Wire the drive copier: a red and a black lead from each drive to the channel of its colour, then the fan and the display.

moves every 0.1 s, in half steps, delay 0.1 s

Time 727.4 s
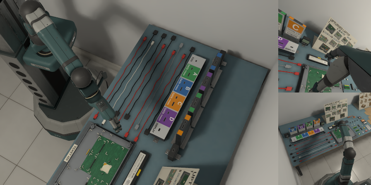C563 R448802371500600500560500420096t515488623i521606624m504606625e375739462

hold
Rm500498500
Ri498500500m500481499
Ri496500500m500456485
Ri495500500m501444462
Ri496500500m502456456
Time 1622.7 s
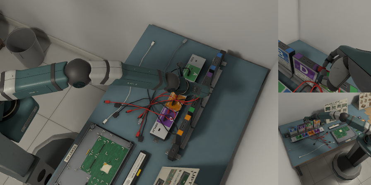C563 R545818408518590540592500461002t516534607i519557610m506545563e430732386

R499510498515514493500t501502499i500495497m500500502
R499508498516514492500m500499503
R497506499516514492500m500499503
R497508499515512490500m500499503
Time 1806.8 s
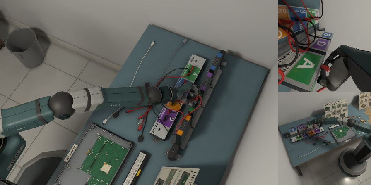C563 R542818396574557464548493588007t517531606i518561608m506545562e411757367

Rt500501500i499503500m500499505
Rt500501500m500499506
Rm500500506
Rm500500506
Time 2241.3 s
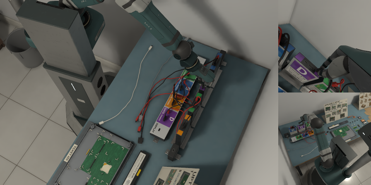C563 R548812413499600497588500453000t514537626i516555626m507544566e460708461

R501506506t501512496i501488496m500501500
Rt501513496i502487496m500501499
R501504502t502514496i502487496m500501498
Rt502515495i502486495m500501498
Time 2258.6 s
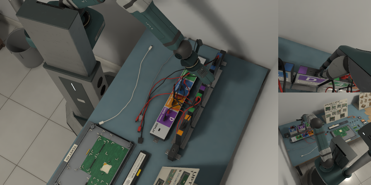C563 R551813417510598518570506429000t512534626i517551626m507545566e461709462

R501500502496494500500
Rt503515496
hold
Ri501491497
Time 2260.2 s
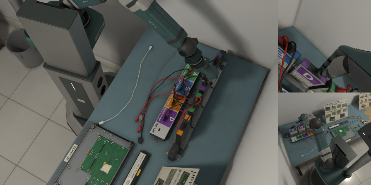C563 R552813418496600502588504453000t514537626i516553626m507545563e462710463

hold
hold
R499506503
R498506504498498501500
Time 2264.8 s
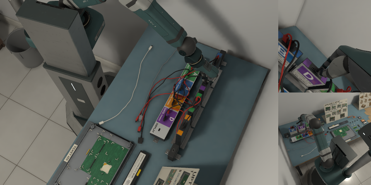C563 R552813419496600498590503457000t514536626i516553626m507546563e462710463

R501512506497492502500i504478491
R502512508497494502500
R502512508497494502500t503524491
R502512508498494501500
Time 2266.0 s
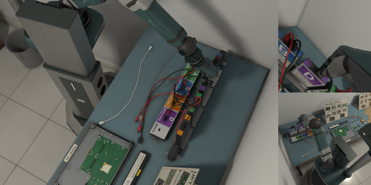C563 R552814419496600497591503459000t513540625i516556627m507545564e463710463

R501524506
R501526506
hold
hold
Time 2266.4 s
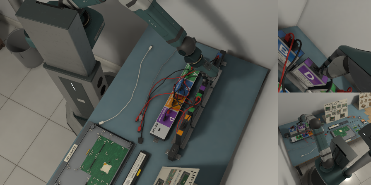C563 R552814419496600497591502459000t513542624i516557627m507545563e463710463

R503528505
hold
R501530506
R501532506
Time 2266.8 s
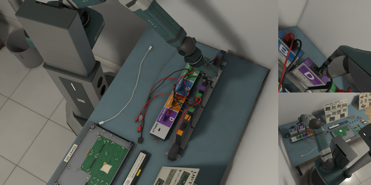C563 R552814419496600497591502459000t513542624i516557627m507545563e463710463

R501534506
R501536506
hold
hold
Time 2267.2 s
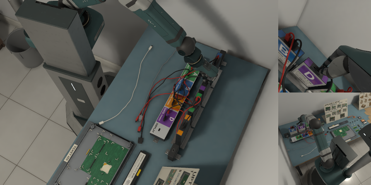C563 R551814419496600497591502459000t513543624i516558627m507545563e463710463

R501536506
R501538509
R501540509
hold
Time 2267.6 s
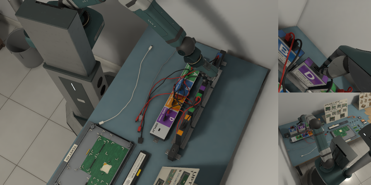C563 R551814420497600497591502459000t513544624i515559627m507545563e463710463

R502542508
hold
R501542509
hold
Rt510545470i513445461
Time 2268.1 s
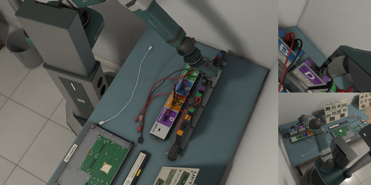C563 R551814420497600497591501459000t512545623i515560627m507545563e463710463

R502542508
hold
R502544508
R502546508
R501548509
R501550509
hold
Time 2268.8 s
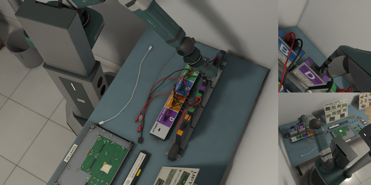C563 R551814420497600497591501459000t512545623i515560627m507545563e463710463

hold
R502548508504500507500
R502544508505500509500
R502542508505500509500
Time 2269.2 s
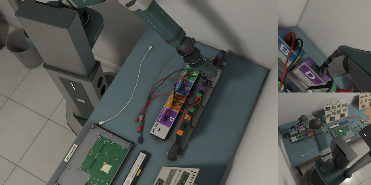C563 R551814420496600497591503458000t512546623i515561627m507545563e463710463

R501540509507502508500
R501538509507502508500
R501536509505500509500
R501534509505500509500
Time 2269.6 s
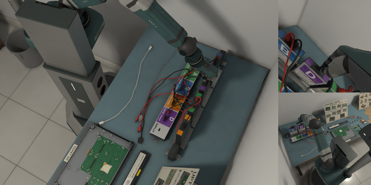C563 R551814420493600500590507457000t512547623i515561627m507545563e463711463

R501532509505500509500
R501530509505500509500
R499528510
R499526510503500505500
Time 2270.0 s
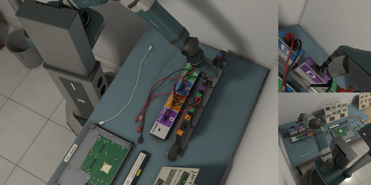C563 R551814420490599502590510457000t512547622i515562628m507545563e464712463

hold
hold
R499528510
R497530511
hold
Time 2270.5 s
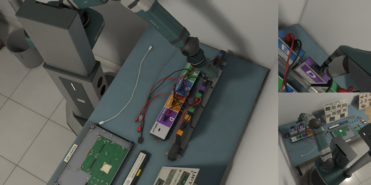C563 R551814420489599502590510457000t512548622i515562628m507545563e464712463

R497532511
hold
hold
R495530512
hold
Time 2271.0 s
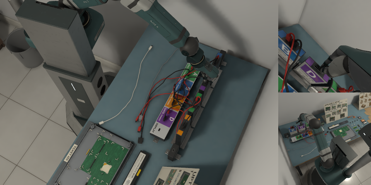C563 R551814420490599502590510457000t512548622i515563628m507545563e464711463

R495528512
hold
R495528512
hold
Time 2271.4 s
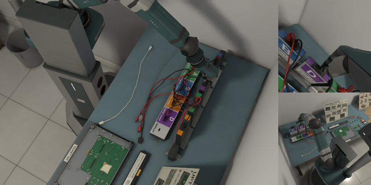C563 R551814420490599502590510457000t512549622i515564628m507545563e463711463

hold
R495530512
R495532512
R494534513
R494536513503500505500
R494538513t510538472i514440460
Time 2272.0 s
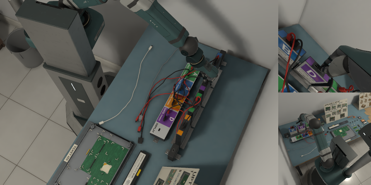C563 R550814420490599502590510457000t511550622i515565628m507545563e463711463

R494540513
hold
hold
R495540512
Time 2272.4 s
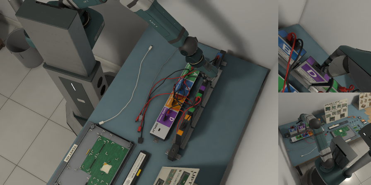C563 R550814420490600502590509457000t511551621i515565628m507545563e463711463

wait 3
R494540513
hold
R492540514
hold
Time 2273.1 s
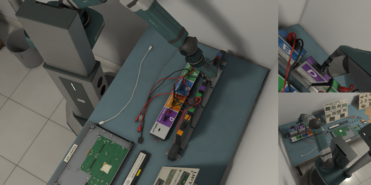C563 R550815421491600502590509457000t511551621i515566628m507545563e463711463

hold
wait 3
R493538511
hold
R493538511
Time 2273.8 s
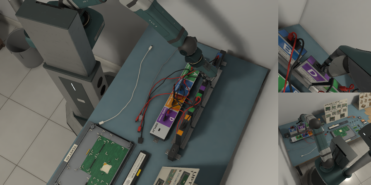C563 R550815421491600502590509457000t511552620i514566628m507545563e463711463

R491538512
hold
hold
hold
R493540511
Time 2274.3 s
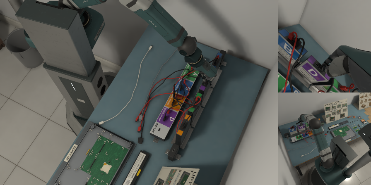C563 R549815421491600501590509457000t510553620i514567628m507545563e463710463

hold
R491542512
R491544512t511534475i514436460
R491546512
R493548511
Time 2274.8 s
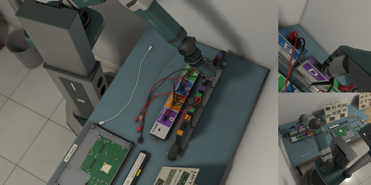C563 R549815421491600501590508457000t510554619i514568628m507545563e463710463

R493548511
hold
hold
hold
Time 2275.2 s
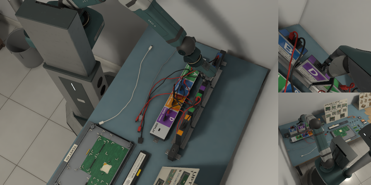C563 R549815421492600501590508457000t510554619i514569628m507545563e463710463

hold
R492548514
hold
R491548512
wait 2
R489548513
hold
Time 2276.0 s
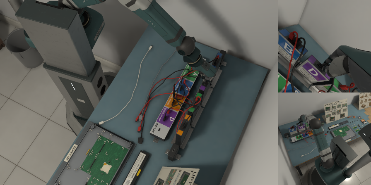C563 R549815421492600501590507457000t510554619i514569628m507545563e462710463

R487548514
hold
hold
hold
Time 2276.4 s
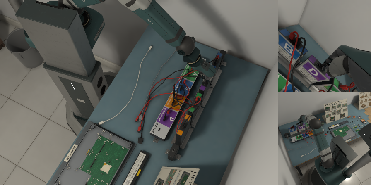C563 R549815421493600501590507457000t510555619i514569628m507545563e462710464

R487550514
R486552515
R486554515
R486556515
hold
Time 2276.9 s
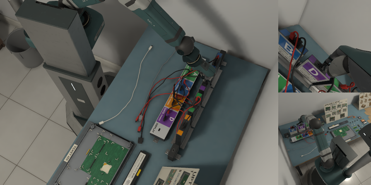C563 R549815422494600500590506457000t510555619i514570628m507545563e462709464

hold
R486556515
R484556516
hold
R484556516
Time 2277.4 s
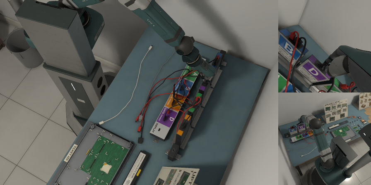C563 R548815422494600500590506457000t510556619i514571628m507545563e462709464

hold
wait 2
R484556516t511531477i515433459
hold
R482556517
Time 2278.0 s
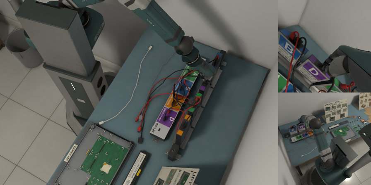C563 R548815422494600500590505457000t510556618i514571628m507545563e462709464

hold
hold
hold
R485554513
R486552512
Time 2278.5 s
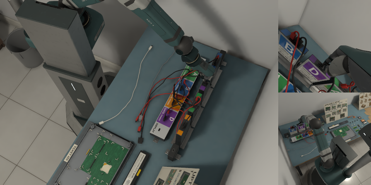C563 R548815422494600500590505457000t510557618i514572628m507545563e462709464

R486550512
R488548511507500512500
R488546511
R490542510504498511500
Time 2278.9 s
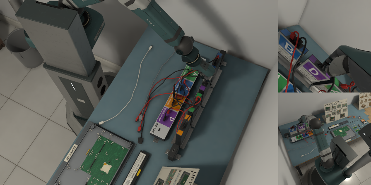C563 R548815422494600500590505456000t510557618i514572628m507545563e462709464

R492540509
R492538509
R493536508
R493534508505500509500
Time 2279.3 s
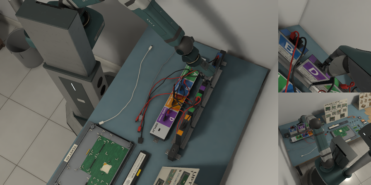C563 R548815422494600500590506457000t510556619i514571628m507545563e462709464

R495532507
hold
R497528506504498507500
hold
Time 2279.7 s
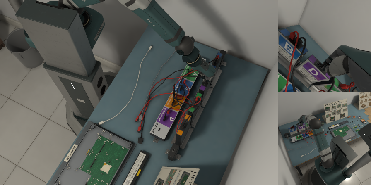C563 R549815422493600500590506457000t511556619i514570628m507545563e462709464

R497526506503500505500
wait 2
R499526505
R500524504
R502524503
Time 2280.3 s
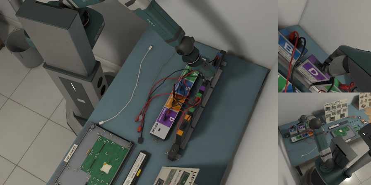C563 R549815421493600500590506457000t511556619i514570628m507545563e462709464

R504524502
hold
hold
R504522502
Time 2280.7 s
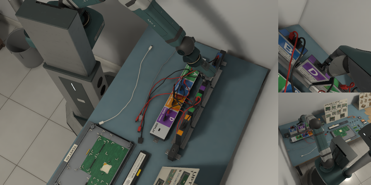C563 R549815421493600501590507457000t511555619i514569628m507545563e462710463

R506520503
R508520502
R508518502
R508518502
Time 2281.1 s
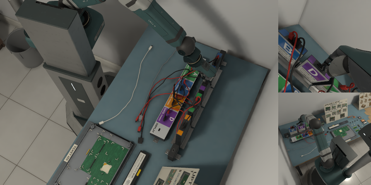C563 R549815421492600501590508457000t511554620i515568628m507545563e463710463

hold
hold
R508518502
R512518500
R513518499
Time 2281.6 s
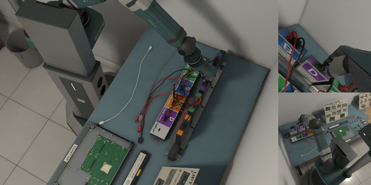C563 R549815421492600501590508457000t511553620i515567628m507545563e463710463

R513518499t511534475i514436460
hold
hold
hold
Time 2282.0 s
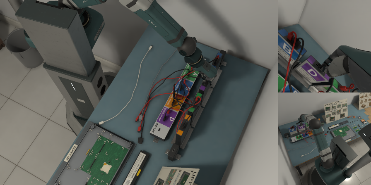C563 R550815421491600501590508457000t511552621i515566628m507545562e463711463

R512520500
R513520499
R515520498
R518520499
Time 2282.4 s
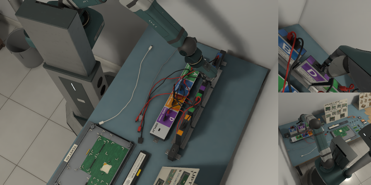C563 R550815420491600501590509457000t512551621i515565628m507545562e463711463

hold
hold
hold
R516518500
R518518499
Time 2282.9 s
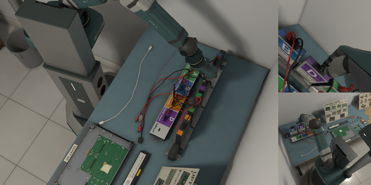C563 R550815420491600502590509457000t512550621i515564628m507545562e464712463

R520516498
R521516497
hold
Rt510540472
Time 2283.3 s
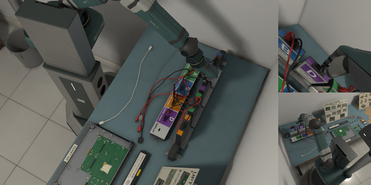C563 R551815420490600502590510457000t512548622i515563628m507545562e464712462

hold
hold
R520516498
R521516497
R523516496
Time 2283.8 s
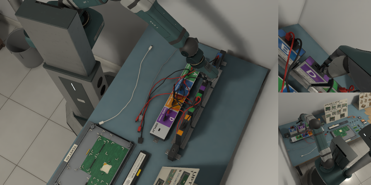C563 R551815420490599502590510457000t513547622i515562627m507545562e464712462

R523516496
hold
hold
hold
R516518500
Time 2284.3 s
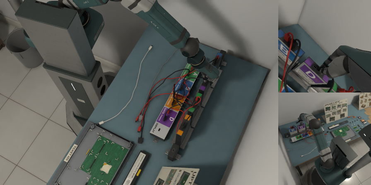C563 R552815419490599502590510457000t513545623i515561627m507545562e465713462

R514518501
R513518502
R511516503
hold
